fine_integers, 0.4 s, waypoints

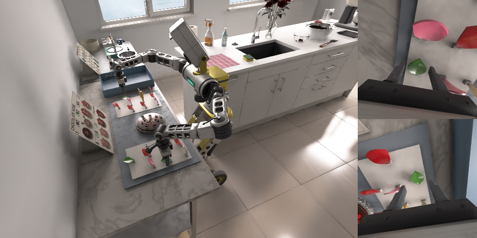R 508 -417 109, 0 0 -100, -2 -100 0, 59. L 421 315 48, 0 0 -100, -2 -100 0, 60. Base. Camera 569 965 895, -27 -71 -65, -92 39 -5
50763,-41695,10948,-31392,293,67,5914,42111,31464,4756,-31411,312,-12,6044,0,0,0

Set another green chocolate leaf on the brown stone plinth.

50772,-41682,10996,-31389,294,65,5914,42192,31557,3900,-31414,292,-66,6044,-7,1,0
